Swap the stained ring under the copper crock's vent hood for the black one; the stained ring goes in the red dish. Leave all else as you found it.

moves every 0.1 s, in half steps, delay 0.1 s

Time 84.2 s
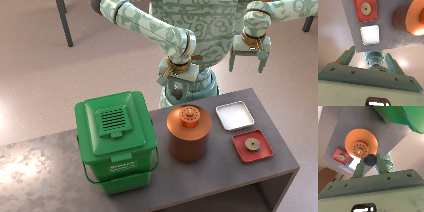C550 R508716443500600500407500537032e452657491 L566717472500600499400500507087e635658495

R537524477 L521498516
R518526488
R505520495 L501500502
R501510498500500500500
hold
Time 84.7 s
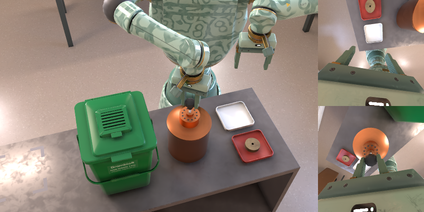C550 R515721438500600500407500537032e462662487 L570717475500600500400500507087e639659498

hold
R499498502
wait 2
R500500500
R500504500
R500506500
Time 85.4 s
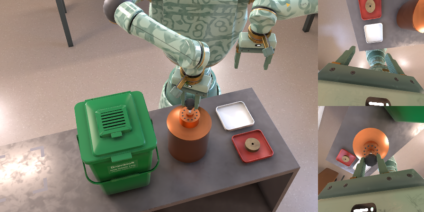C550 R515722438500600500407500537032e462662487 L570717475500600500400500507087e639659498

R500506500
R501508502
R501508502
R499508502
R499508502
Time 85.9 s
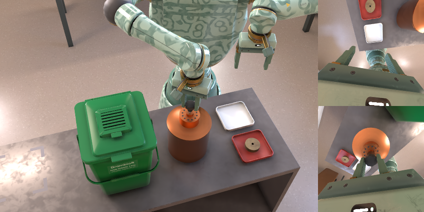C550 R516724438500600500407500537032e462663486 L570717475500600500400500507087e639659498

R500508500
R500506500
R499504502
hold
hold
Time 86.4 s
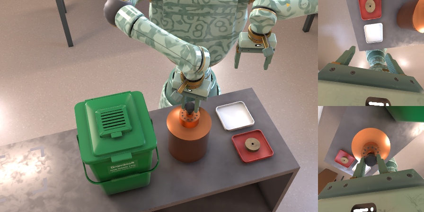C550 R516726438499600500407499537032e462664486 L570717475500600500400500507087e639659498

R499500502501502498500
R500502500501520498500
R500502500500542500500
R500502500500572500500
R501502498500596500500
R501502498502608501500
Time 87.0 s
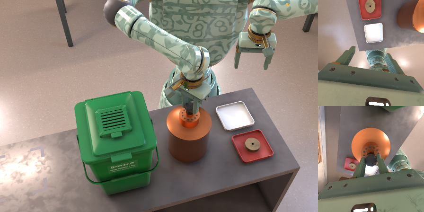C550 R516726438500600500429500571032e462665486 L570717475500600500400500507087e639659498

R501504498502610501500
R499504498502610501500
R499504498502610501500
R497504497504610501500
R497504497504608501500
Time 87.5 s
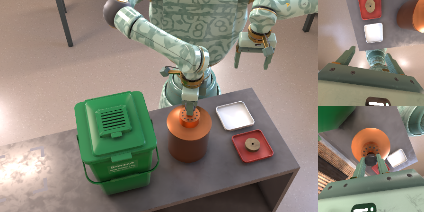C550 R516726438500600499524501597032e462666485 L570717475500600500400500507087e639659498

R497504497504610501500
R497504497504610501500
R496502499504610501500
R496504499502612501500
R494504498502610501500
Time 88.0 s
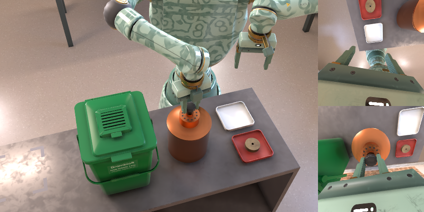C550 R515726438500600500596500528032e462666485 L570717475500600500400500507087e639659498

R494502498502610501500
R494502498502610501500
R494504498502610501500
R494504498500612500500
R494502498501610502500
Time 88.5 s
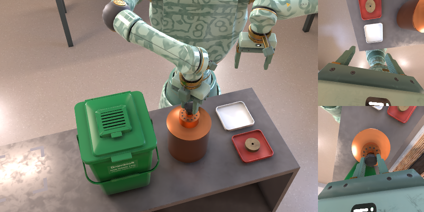C550 R515726438501600500573500432032e461668485 L570717475500600500400500507087e639659498

R494504498501608502500
R496504499501610502500
R496504499503612503500
R496504499503612503500
R496504499504610501500
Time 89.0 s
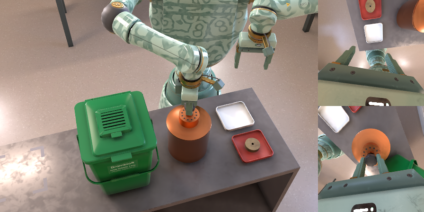C550 R515726438500600499478499402032e460670485 L570717475500600500400500507087e639659498

R498504499504602501500
R498504499504564501500
R498504499502522501500
hold
hold
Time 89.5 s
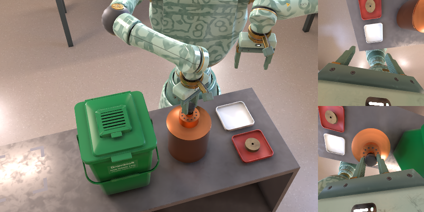C550 R515726438499600499428499431032e460671484 L570717475500600500400500507087e639659498

R500500500500500500500
hold
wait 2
R500500500500500500500
hold
hold
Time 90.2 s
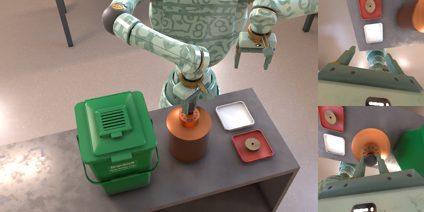C550 R515726438499600499427498431032e460671484 L570717475500600500400500507087e639659498

hold
R500500500500498500515
R498500499501494498500
R496502499503486497500
R498502501502470499500
R499500502500450500500
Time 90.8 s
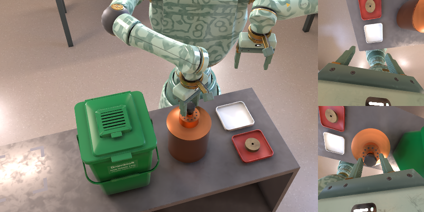C550 R515726438500600500431500428047e460671484 L570717475500600500400500507087e639659498

R501498502499426498500
R501498502499408498500
R499498502498400499500
R500498500498400499500
R502498501498400499500
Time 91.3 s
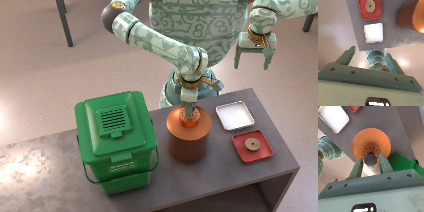C550 R515726438500600500496500400047e460670484 L570717475500600500400500507087e639659498

R501498502498398499500
R499500502498398499500
R500500500498400499500
R502498501499398498500
R501498502499400498500
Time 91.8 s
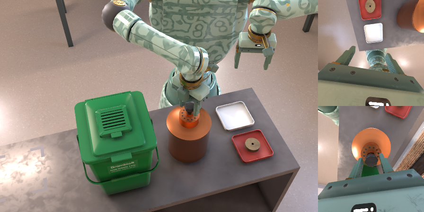C550 R515726438500600500580500440047e461668485 L570717475500600500400500507087e639659498

R499498502498400499500
R499498502498400499500
R502498501498398499500
R502498501498400499500
R499498502498398499500
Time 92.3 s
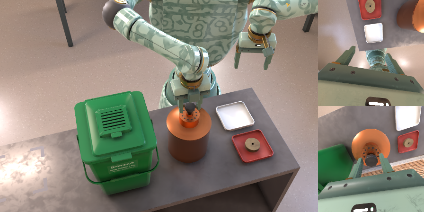C550 R515726438500600500595500531047e461666485 L570717475500600500400500507087e639659498

R499498502498398499500
R500498500501398498500
R502500501501398498500
R501500502498400499500
R499498502498400499500
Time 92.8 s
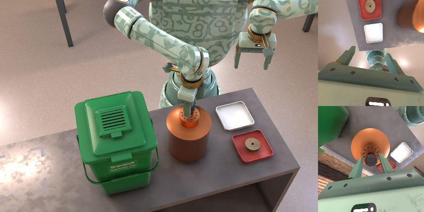C550 R516726438500600501529499596047e462665486 L570717475500600500400500507087e639659498

R499498502499398498500
R500498500499398498500
R499498502498398499500
R501498502498406499500
R501498502500442500500
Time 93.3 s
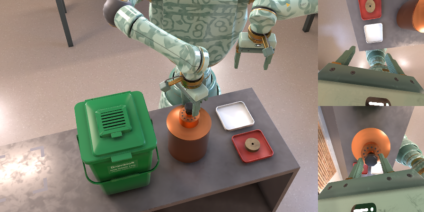C550 R515726438500600500437500578047e462664486 L570717475500600500400500507087e639659498

R500500500
hold
hold
R499498502500502500475
R499498502500506500500
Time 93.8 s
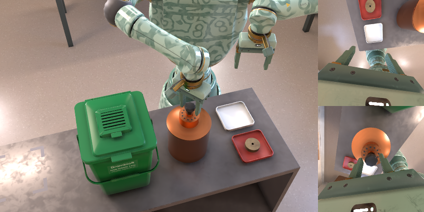C550 R516726438500600500420500560047e462664486 L570717475500600500400500507087e639659498

R498498501500514500500
R498498501500530500500
R499500502500550500500
R500502500500574500500
R500504500502592501500
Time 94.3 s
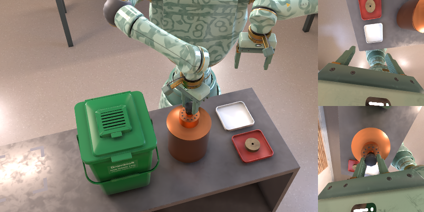C550 R516726438500600500436500577032e462664486 L570717475500600500400500507087e639659498

R500504500502600501500
R500506500502602501500
R498504499504602501500
R499504498504602501500
R499506498504602501500
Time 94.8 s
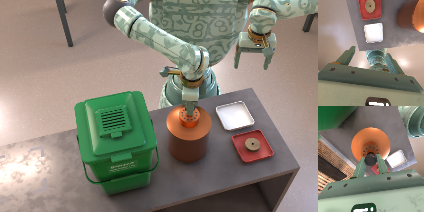C550 R516726438500600499521501598032e461665486 L570717475500600500400500507087e639659498

R498506499504600501500
R496504499504600501500
R496504499504602499500
R496504499504602499500
R496504499502602499500
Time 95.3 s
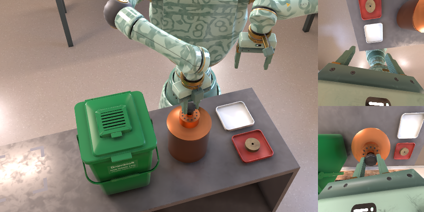C550 R516726438500600499592501538032e462666485 L570717475500600500400500507087e639659498

R496504499502602501500
R494504498502602501500
R494504498502600501500
R494504500502602501500
R494504500502602501500
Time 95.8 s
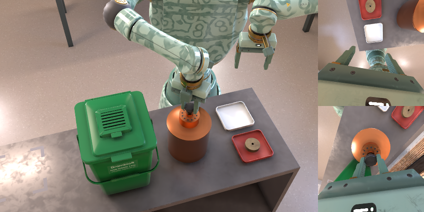C550 R515726438500600500584500445032e461667485 L570717475500600500400500507087e639659498

R494504500502602501500
R496504501501602502500
R496504501503600503500
R496504501504602501500
R496504501504602501500
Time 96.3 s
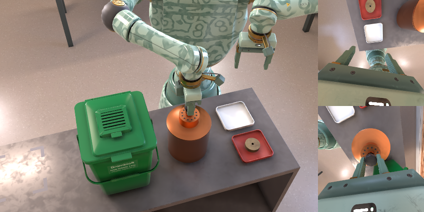C550 R515726438500600499503499400032e460668485 L570717475500600500400500507087e639659498

R496506501504602501500
R498506501504596501500
R498506501504560501500
R498506501504522499500
hold
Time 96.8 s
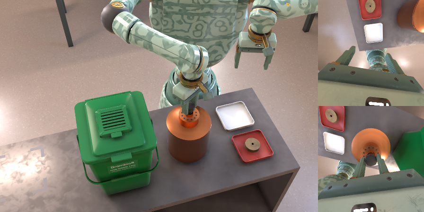C550 R515726438500600499429499430032e460670485 L570717475500600500400500507087e639659498

hold
R500500500500500500500
hold
hold
hold
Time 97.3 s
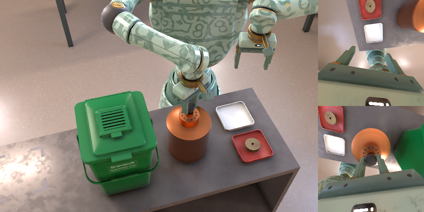C550 R515726438499600499427499432032e460670485 L570717475500600500400500507087e639659498

R500500500500500500500
hold
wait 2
R499500502500498500515
R498502501502492499500
R496504499503484497500
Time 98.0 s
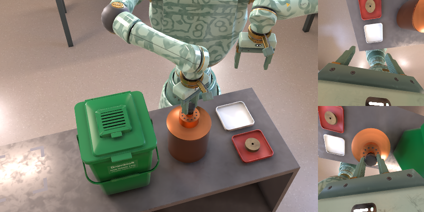C550 R515726438499600498427498432043e460670485 L570717475500600500400500507087e639659498

R498502499502468499500
R499500502500450500500
R501498502498428499500
R499498502498408499500
R499498502498402499500
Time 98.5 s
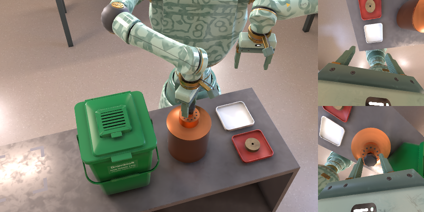C550 R515727438500600500460500409047e460670485 L570717475500600500400500507087e639659498

R502498501498400499500
R502500501500398500500
R499498502500398500500
R499498502499400498500
R499498502499400498500
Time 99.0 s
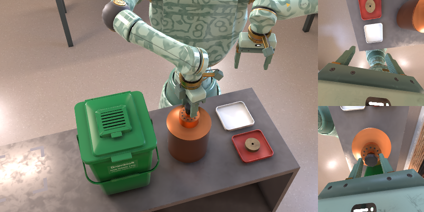C550 R515727438500600500551500414047e461668485 L570717475500600500400500507087e639659498

R502500501498400499500
R502500501498398499500
R502498501499398498500
R499498502499398498500
R499498502498400499500
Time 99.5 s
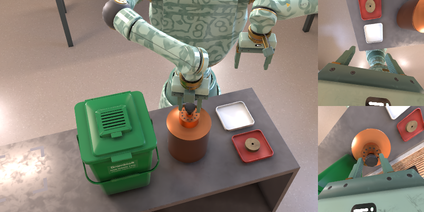C550 R515727438500600500600500493047e461666485 L570717475500600500400500507087e639659498

R500498500498400499500
R502498501498398499500
R501498502498400499500
R499498502499400498500
R500498500499398498500
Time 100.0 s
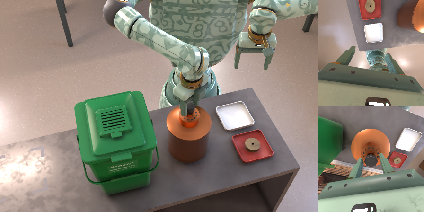C550 R515726438500600500563500578047e462665486 L570717475500600500400500507087e639659498

R500500500498398499500
R499500502498398499500
R499498502500398500500
R500498500500400500500
R502498501499400498500
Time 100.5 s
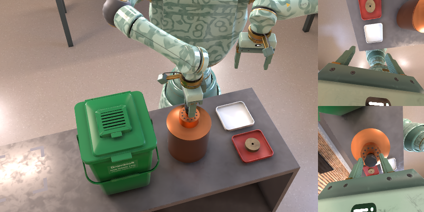C550 R515726438500600500471500596047e462664486 L570717475500600500400500507087e639659498

R501498502499406498500
R499498502498442499500
R500498500500480500500
hold
hold
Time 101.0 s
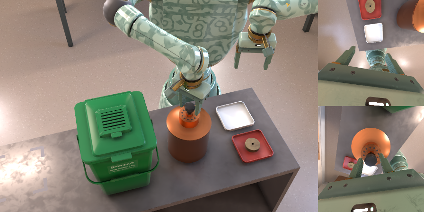C550 R515726438500600500420500559047e462664486 L570717475500600500400500507087e639659498

R499500502500502500475
R499500502500506500500
R499500502500514500500
R499500502500530500500
R500500500499550502500
